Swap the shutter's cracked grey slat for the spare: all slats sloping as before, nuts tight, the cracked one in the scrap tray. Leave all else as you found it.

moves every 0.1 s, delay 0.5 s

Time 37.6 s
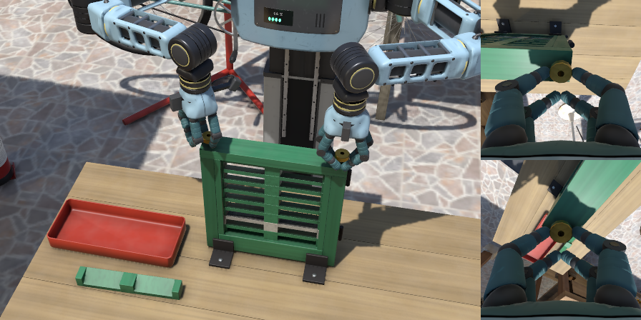C544 R477723497500600500537500407029t519478631i519523631m481508627r481492627e422678551 L547723480500600500597500477029t518523631i519477631m481492626r481508626e617677509

R508499511500577500500m500503501e500496500 L497499513500580500500t501501500m500494502r500506502
R510500509500577500500e502495498 L500499514499580500500m500496501
R511500507500577500500e503495497 L502500514500581500500r500502501
R512500505500577500500 L505500513500580500500
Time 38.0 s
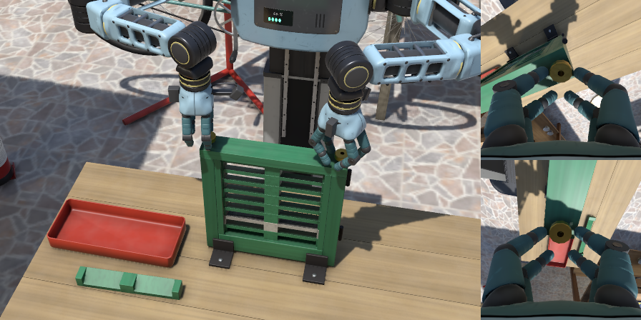C544 R477723500500600500478500402034t519475631i519525632m481521630r481479630e421678552 L545723482500600500566500425032t518524631i519476631m481484628r481516628e616678508

R512499502500577500500 L507500511500580500500
R512499500500577500500 L510499509500580500500
R512499498500577500500 L511499507500581500500
R511499496500577500500 L512499505500581500500
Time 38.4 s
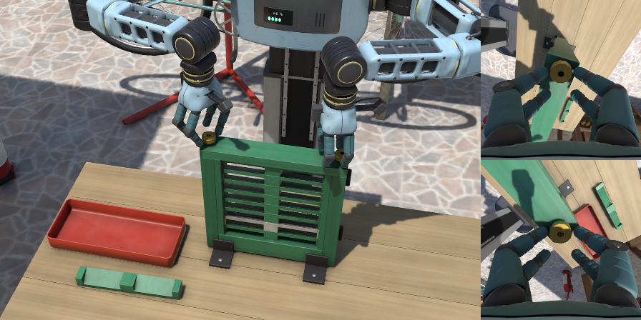C544 R479723503500600500414500450033t519475631i519525632m481524631r481476631e421676552 L544723486500600500486500401033t519525631i519476631m481477631r481523631e616677509

R509499493500577500500 L513500503500580500500
R507500491500577500500e508495492 L513500500500580500500e510501505
R505500490500577500500e507495493 L512500498500580500500
R503500490500578500500e507493494 L511499495500580500500
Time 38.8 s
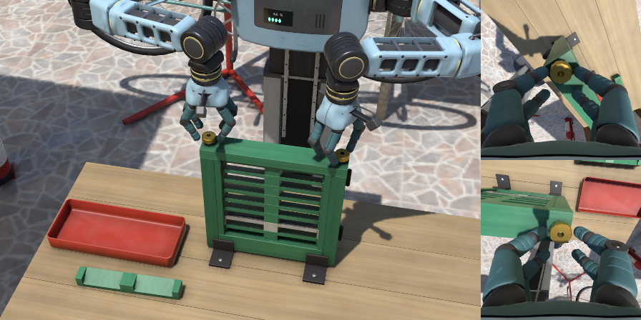C544 R483723503500600500404500530033t519475631i519525632m481524631r481476631e423675550 L546723489500600500416500446033t519525631i519476631m481476631r481524631e619679510

R501500489499578500500 L509499493500580500500
R498499489499577500500 L507499491500581500500
R495499490499577500500 L505500489500581500500
R492499492500577500500 L502500489500581500500
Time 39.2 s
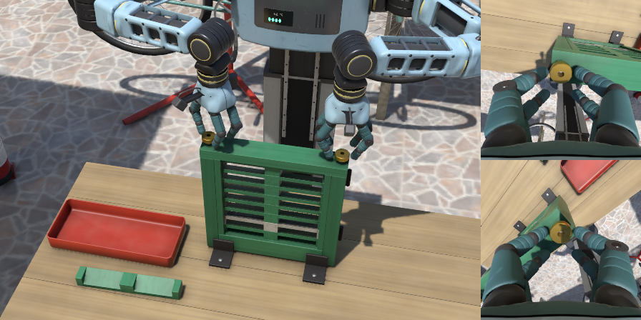C544 R485723501500600500457500590033t519475631i519525632m481524631r481476631e426674548 L550723489500600500404500529033t519525631i519476631m481476631r481524631e622680511

R491500493500577500500 L499500489500580500500
R490499495500577500500 L496499489499580500500
R489499497500573500500 L495499490499576500500
R492499499500554500500 L496499493499557500500
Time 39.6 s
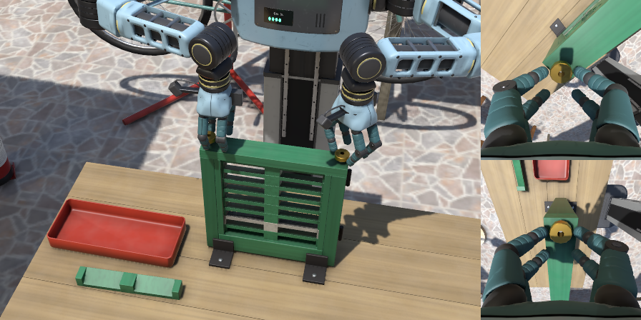C544 R486723497500600500538500593033t519475631i519525632m481524631r481476631e427672546 L552723487500600500460500592033t519525631i519476631m481476631r481524631e623680512

R495500500500532500500
R498500501 L499500500500515500500
hold
hold
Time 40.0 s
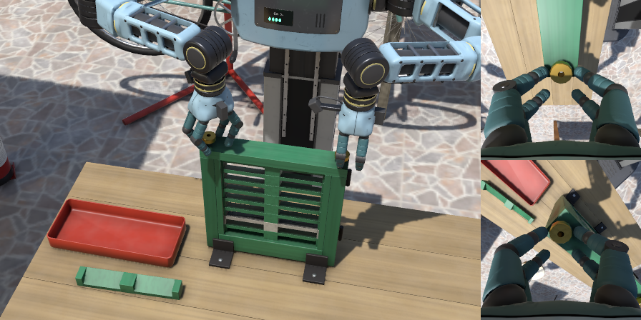C544 R483723495500600500594500535033t519475631i519525632m481524631r481476631e427672547 L552723483500600500543500590033t519525631i519476631m481476631r481524631e622681511

hold
hold
Rt500505500i500494500m500495500r500505501 Lt500495500i500505500m500505500r500495500
Rr500510500 L500499501500499500500t500490500m500509500
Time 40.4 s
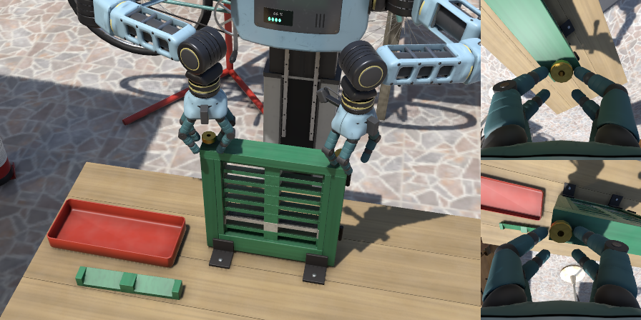C544 R481723494500600500600500498033t519475631i519525632m481524631r481476631e426672547 L551723481500600500575500566033t519525631i519476631m481476631r481524631e621681510

R500499501500499500500t500505500i500494500m500495500r500505500 Li500505500m500504500r500495500e499497500
R500499501500497500500t500500499i500499500m500495500r500506500 L500499501500497500500t500502500i500499500m500504500r500495500
R501499501500494500500i500499499m500495500 L500499501500494500500t500498499i500502499m500501500r500499499
R502500501500488500500t500505499i500493498m500496499r500505499 L501500502500488500500t500492498i500511497m500509498r500491497
R505499503499469500500t500511497i500483494m500489495r500512495 L503499506500468500500t500485495i500519493m500517493r500484493
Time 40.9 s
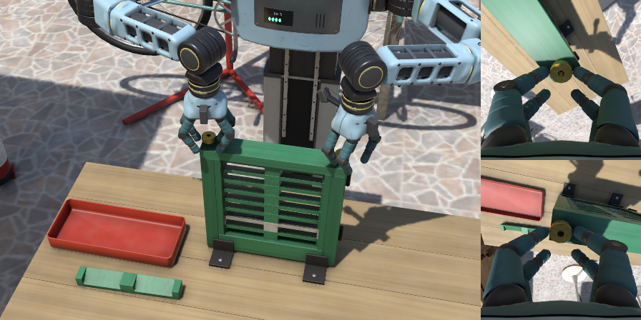C544 R481723494500600500600500498027t519478631i519522632m481521631r481480631e426672547 L551723481500600500575500566027t519521631i519478631m481480631r481521631e621682510

R508499504499448500500t500516495i500476490m500482491r500519491e503500497 L504499509499447500500t500482494i500524491m500521491r500480491
R510499506500432500500t500516494i500475489m500483491r500517491e503500497 L504499512500430500500m500515492
R510499508500425500500i500475489m500489494r500511494 L502499513500422500500i500524490m500510495r500490495
R508499510500422500500m500490496 L500499514500418500500t500483494r500490496
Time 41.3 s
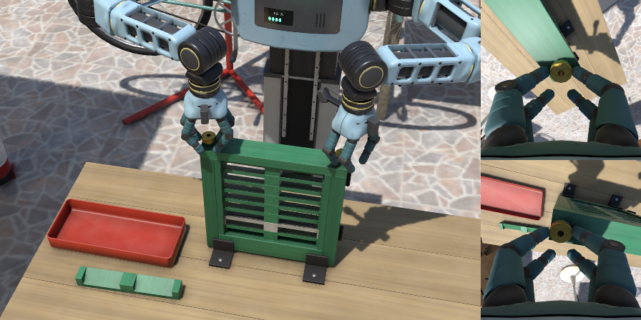C544 R481723494500600500600500503026t519479631i519521632m481516631r481485631e426672547 L552723481500600501571499570026t519521631i519479631m481484631r481517630e621681511

R507499512500420500500 L497499514500417500500
R504499513500420500500e500505499 L494499513500417500500e499496500
R502499514500420500500e496504503 L492499511500416500500
R499499514500420500500e495502505 L490499509500416500500
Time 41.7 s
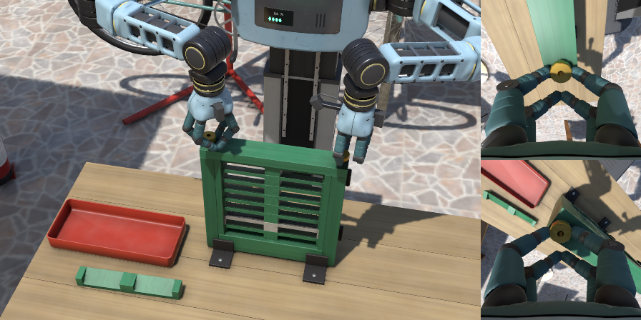C544 R484723495500600500580500560023t519480631i519519631m481507626r481495627e427672547 L553723484500600500516500599023t519520631i519480631m481495627r481506626e623681512

R496499514500420500500 L488499507500416500500
R493499512500420500500 L487499504500417500500
R491499511500420500500 L487499501500417500500
R489499509500420500500 L487499498500417500500e487496494
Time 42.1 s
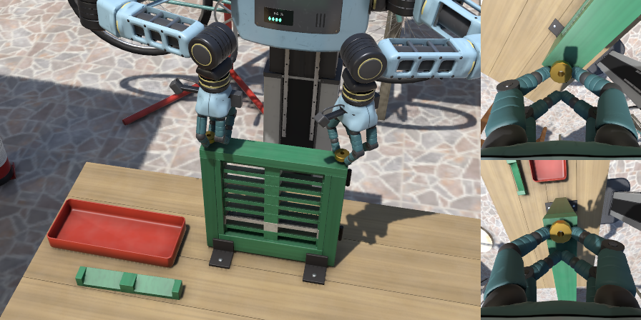C544 R486723499500600500496500600023t519480631i519519631m481507627r481495627e426673547 L551723488500600500425500567023t519520631i519480631m481495627r481506627e623680512

R488499506500420500500 L488499496500416500500e489495495
R487499504500420500500 L490499493500416500500e488495495
R487499501500420501500 L492499491500416500500e490495496
R488499498500420501500 L494499489500417500500
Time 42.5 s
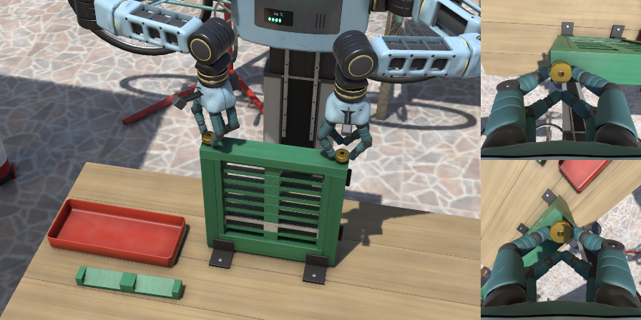C544 R485723503500600500429500570023t519480631i519519631m481507627r481495627e424675549 L548723490500600500400500495023t519520631i519480631m481495627r481506627e620680510

R489499496500420500500 L497499489500417500500
R490499493500420500500 L500499488500417500500
R492499492500420500500 L503499488500417500500
R494499490500420500500e502502497 L505499489500417500500
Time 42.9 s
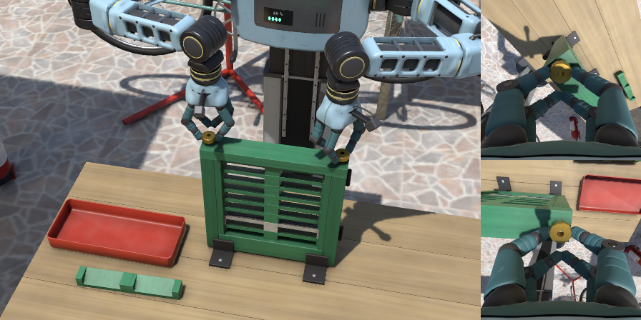C544 R481723504500600500400500492023t519480631i519519631m481507627r481495627e422676552 L544723488500600500442500419023t519519631i519480631m481495627r481506627e617678509

R497499489500420500500e503501496 L508499491500417500500
R500499489499419500500e505500494 L510499493500417500500
R502499490499423500500e506501493 L511499495500421500500
R502498493499443500500 L509498497500441500500
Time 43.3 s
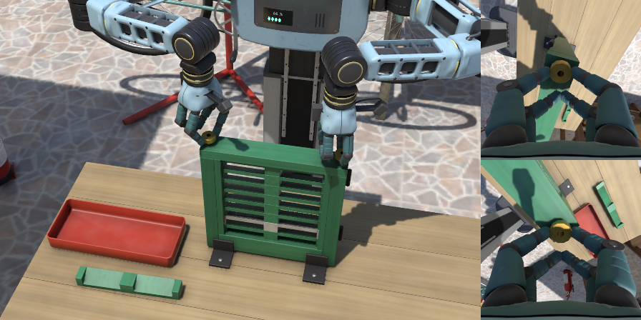C544 R477723502500600501441500419023t519480631i519519631m481507627r481495627e421677552 L544723484500600500527500404023t519519631i519480631m481495627r481506627e616677508

R502497496500467500500 L505497499
hold
hold
hold
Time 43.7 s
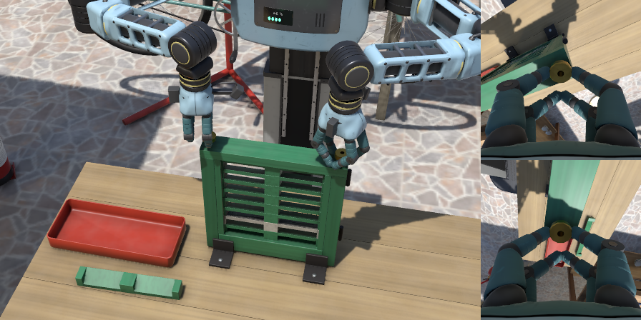C544 R477723498500600500523500403023t519480630i519519631m481507627r481495627e422678551 L546723481500600500592500460023t519519631i519480631m481495627r481506627e617677509

hold
hold
hold
L501499502
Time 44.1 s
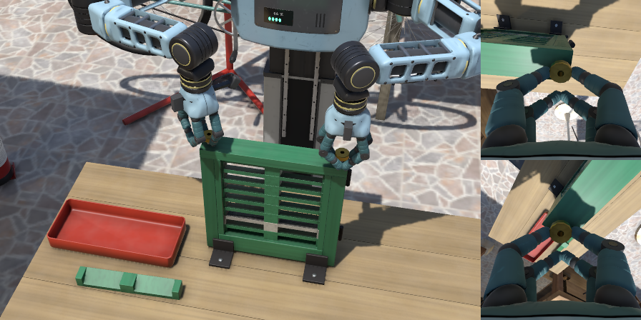C544 R477722497500600500549500413023t519480630i519519631m481507627r481495627e423678550 L548722480500600500599500488023t519519631i519480631m481495627r481506627e618676509

hold
L501499501
L501499501
hold
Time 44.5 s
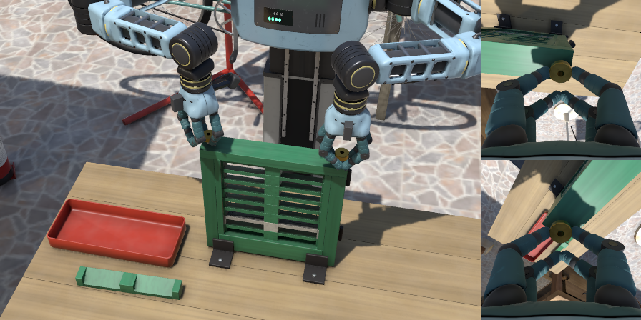C544 R477722497500600500549500413023t519480630i519519631m481507627r481495627e423678550 L548722480500600500599500489023t519519631i519480631m481495627r481506627e618676509

hold
R496486504 L505486497500502500500
R488475510500502500500 L511476490500507500500
R470475524500511500500 L525478475500519500500
R452484539500523500500 L538491462500531500500
R438493550500533500500 L545512454500541499500
R432498555500539500500 L545530454499545499500
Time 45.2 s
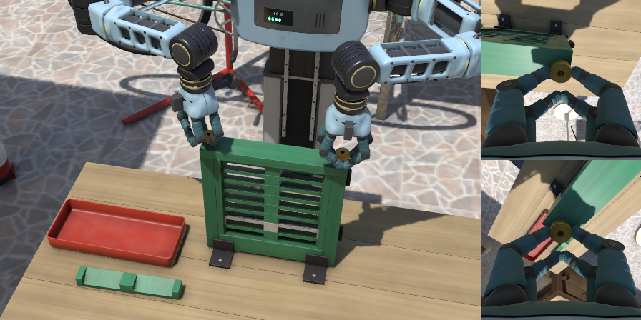C544 R477720497500600500549500413023t519480630i519519631m481507627r481495627e423677550 L548720479500600500599500487023t519519631i519480631m481495627r481506627e618676509

R430500557501541500500 L538551463499547499500
R430501558501542500500 L529566474499548500500
R431501559501542500500 L518578487499549500500e504526502
R432502559501543501500 L509584497499549500500e500528501
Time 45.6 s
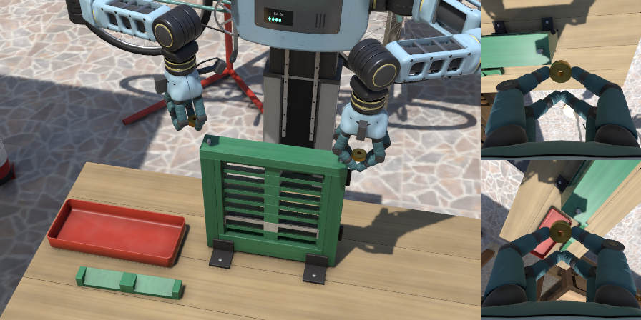C544 R465715506500600499533499406023t519480630i519519631m481507627r481495627e415676562 L557717470499600501593501462023t519519631i519480631m481495627r481506627e621676511

R433502559501543501500 L502587504498549500500e498528501
R434502559501543500500 L500588508499548500500
R435505558501542500500e515508571 L499589509499548500500
R436510557501542500500e519508563 L500589510499547500500
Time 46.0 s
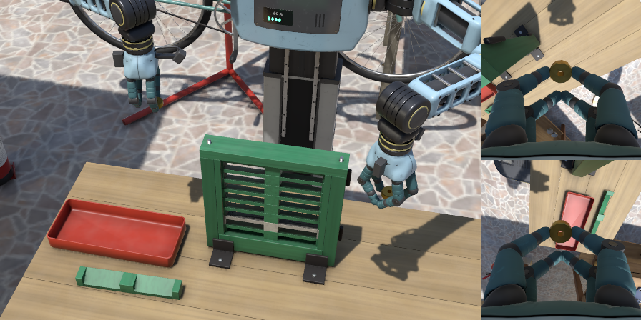C544 R443716523501600499489499401023t519480630i519519631m481507627r481495627e406679588 L567735460500600501563501422023t519519631i519480631m481495627r481506627e624682512

R441524553501542501500 L500589508499538500500
R449538548501543501500 L500588507499526500500
R461555538501543501500 L501581505499515500500
R475568528501543501500 L501572503
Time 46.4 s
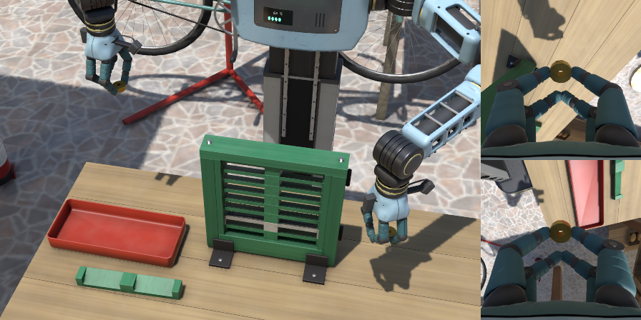C544 R422716540501600499447499415023t519480630i519519631m481507627r481495627e408680614 L568762461500600501516501401023t519519631i519480631m481495627r481506627e622691512

R488577518501542501500 L501555502
R498582511501542501500 L500539502
R504584506500542501500e496506493 L500522502e490511501
R507585504499541500500e491509486 L500511502e494504501
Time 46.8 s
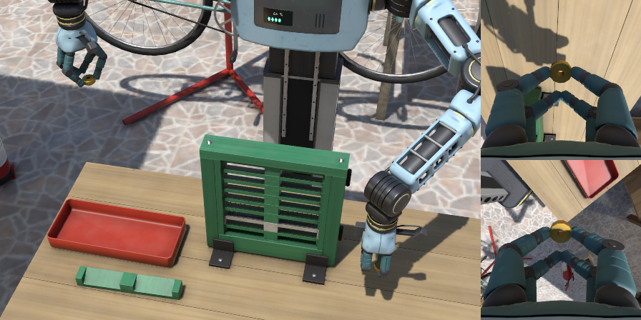C544 R405726555501600500415500447023t519480630i519519631m481507627r481495627e415682630 L568789462500600501482501402023t519519631i519480631m481495627r481506627e617703512

R507585502499532500500e489510480 L500504501
R505585502499522500500
R504585502500512501500
R502583502
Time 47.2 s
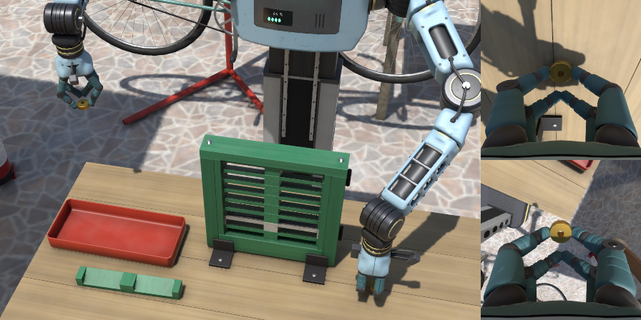C544 R402751558500600501401500490023t519480630i519519631m481507627r481495627e416681632 L568804463500600501479501402023t519519631i519480631m481495627r481506627e611710512

R502576503
R501566503
R502551503
R502535502 Li499524490
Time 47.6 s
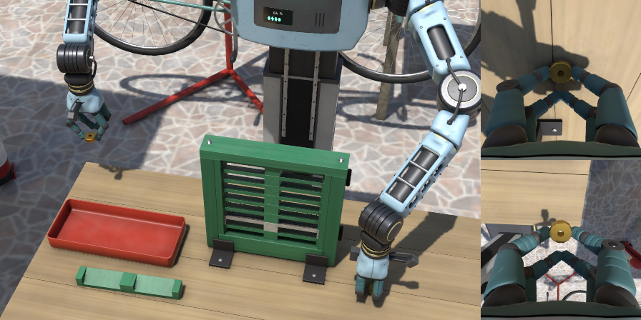C544 R403781558501600501402501520023t519480630i519519631m481507627r481495627e411683623 L567805463500600500479500402023t519519631i519480631m481495627r481506627e610710513

R502520501 Li499524490
R501509501 Li499524490
R501503501499500500500 Li499524490
Li499524490
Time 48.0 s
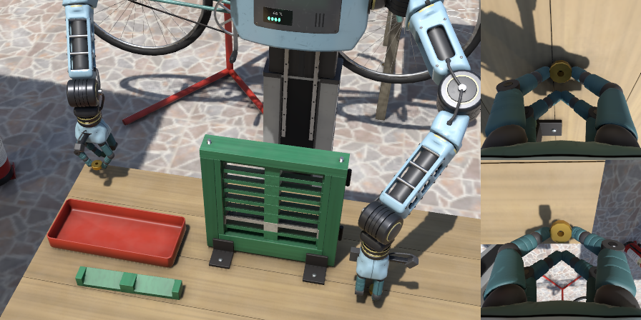C544 R404800559500600501402500521023t519480630i519519631m481507627r481495627e407686608 L567805463500600500479500402023t519519631i519480631m481495627r481506627e610710513

Li499524490
Li499524490
Li499524490
Li499524490
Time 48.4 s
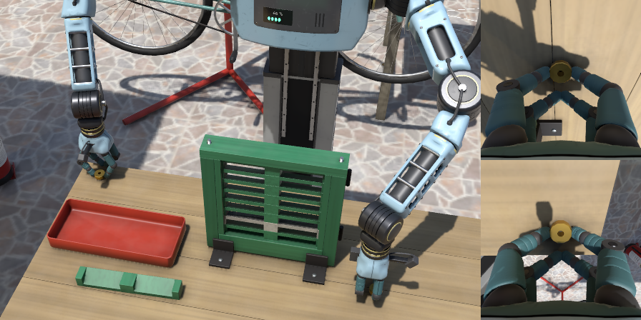C544 R404805559500600501402500521023t519480630i519519631m481507627r481495627e406688604 L568805463500600500479500402023t519519631i519480631m481495627r481506627e610710513

Li499524490
Li499524490
L501500500i499524490
Li499524490
Li499524490
L501499501i499524490
Li499524490
Li499524490
Lt500492498i499512496m500505498r500495498
Lt500501500i500501500m500501500r500501500
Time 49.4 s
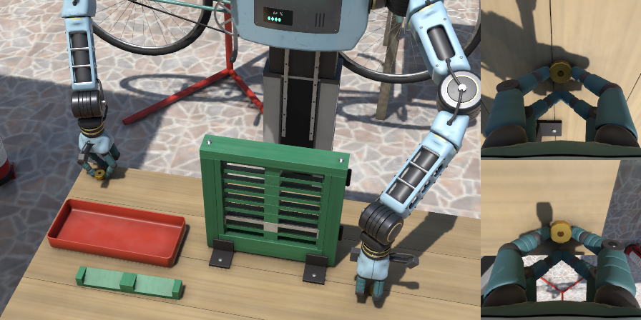C544 R404805559500600500402500521023t519480630i519519631m481507627r481495627e406688604 L568805463500600500479500402023t519519631i519480631m481495627r481506627e610710513

L501498501t500502500i500498500m500498500r500502500
Lt500504500i500496500m500496500r500504500
L501498501t500509500i500490500m500484502r500515502
L501497501t500517499i500483499m500475503r500524503
Rt500515495i501475489m500490495 L501488501t500512500i500488500m500477503r500523503
L500473500m500484502r500516502
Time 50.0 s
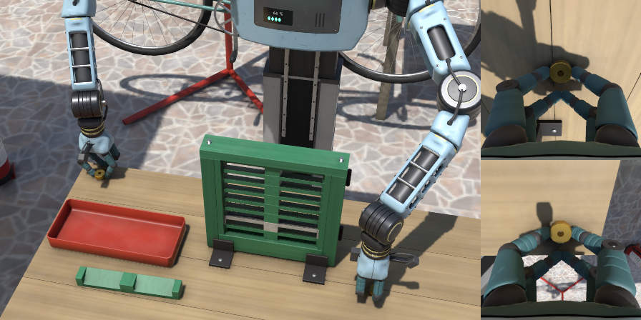C544 R404805559500600500402500521023t519480630i519519631m481507627r481495627e406688604 L568805463500600500479500402027t519522631i519478631m481494627r481508628e610710513

L500454500m500491501
L501436500r500504500
L501423501m500497500
L501416501r500502500
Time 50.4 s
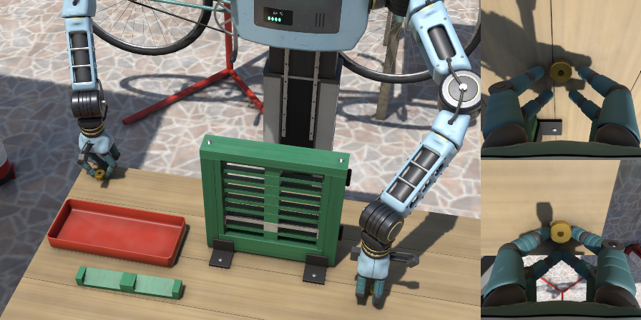C544 R404805559500600500402500521023t519480630i519519631m481507627r481495627e406688604 L568804463500600500479500402055t519536631i519465631m481473630r481527630e611709513

L501413502r500501500
L500411501
L500411502
L500411502e509465501
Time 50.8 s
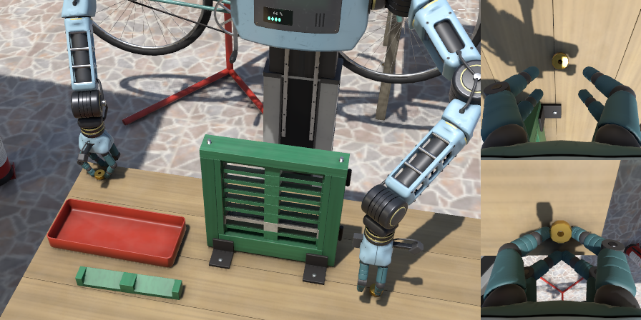C544 R404805559500600500402500521023t519480631i519519631m481507627r481495627e406688604 L568787462500600499479499402058t519537631i519463631m481465631r481535631e618701512

L496412504
L491413507
Ri501474489 L479419514
Ri501474489 L465427522
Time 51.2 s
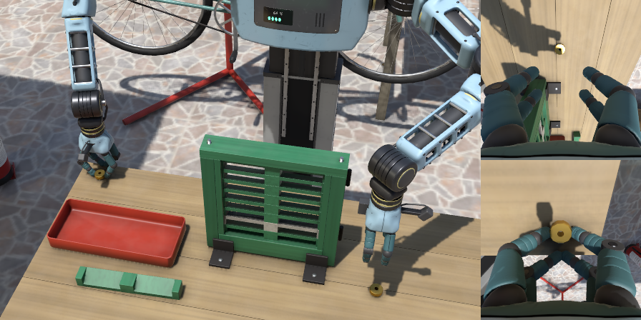C544 R404805559500600500402500521023t519480631i519519631m481507627r481495627e406688604 L568760462500600499480499402058t519537631i519463631m481464631r481536631e624691513

Ri501475489 L451441529
Ri501475489 L439457536
Ri501475489 L431473540
Ri501474489 L427485543
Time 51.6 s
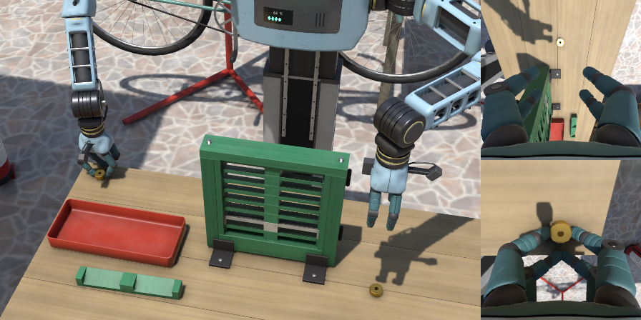C544 R404805559500600500402500521023t519480631i519519631m481507627r481495627e406688604 L565733464500600499479499402058t519537631i519463631m481464631r481536631e625681513

Ri501474489 L426495544e449491487
Ri501474489 L426504545
Ri501475489 L434515540
Ri501475489 L447528533
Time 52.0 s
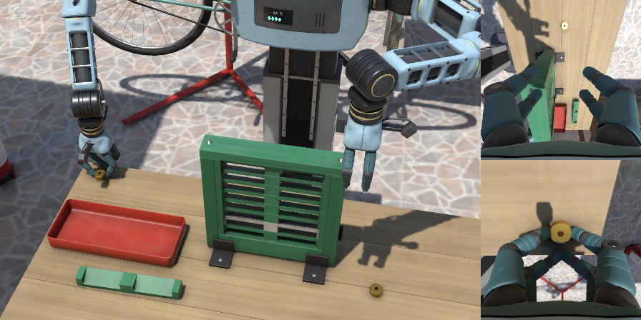C544 R404805559500600500402500521023t519480631i519519631m481507627r481495627e406688604 L548718473501600499479500402058t519537631i519463631m481464631r481536631e615675508

Ri501474489 L463534523
Ri501474489 L479532514
Ri501474489 L491524507
Ri501474489
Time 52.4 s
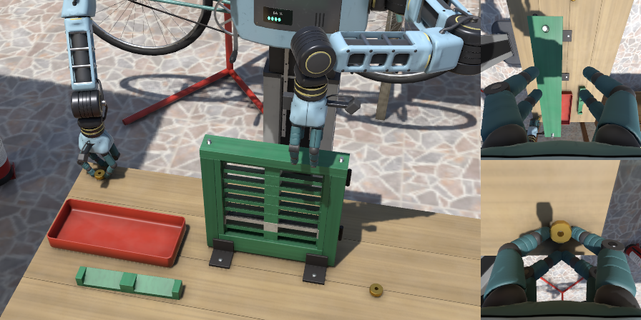C544 R404805559500600500402500521023t519480631i519519631m481507627r481495627e406688604 L522719488501600500479500402058t519537631i519463631m481464631r481536631e598673504

Ri501474489
Ri501474489
Ri501474489
Ri501474489
